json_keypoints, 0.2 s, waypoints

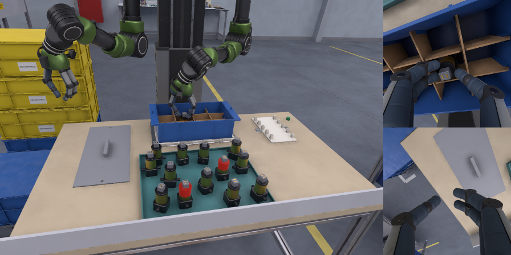R 343 -461 222, 0 0 -100, 45 89 0, 21, tips 0 -20 146, 12 18 146, -12 18 146. L 279 -41 93, 1 9 -100, -37 -93 -9, 25, tips 0 22 145, 12 -21 147, -12 -21 147. Base. Camera 1145 -202 561, -83 19 -52, 19 98 5
{"right": {"points": [343.4, -460.9, 341.7, 333.7, -479.0, 221.7, 352.1, -442.1, 221.7], "thumb": [0.0, -19.9, 145.6], "index": [11.5, 18.5, 146.3], "middle": [-11.5, 18.5, 146.3]}, "left": {"points": [278.5, -52.1, 212.9, 270.9, -61.6, 91.5, 287.3, -19.8, 95.5], "thumb": [0.0, 21.6, 145.5], "index": [11.5, -20.6, 146.8], "middle": [-11.5, -20.7, 146.7]}, "base": [0.0, 0.0, 0.000]}

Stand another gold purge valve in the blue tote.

{"right": {"points": [343.5, -460.8, 341.7, 333.7, -479.2, 221.7, 352.3, -441.9, 221.7], "thumb": [0.0, -20.5, 144.9], "index": [11.5, 18.4, 146.8], "middle": [-11.5, 18.4, 146.8]}, "left": {"points": [279.5, -52.8, 223.5, 271.8, -62.4, 102.0, 288.4, -20.4, 106.1], "thumb": [0.0, 21.2, 145.7], "index": [11.5, -20.6, 146.9], "middle": [-11.5, -20.4, 146.7]}, "base": [0.0, -0.2, 0.000]}
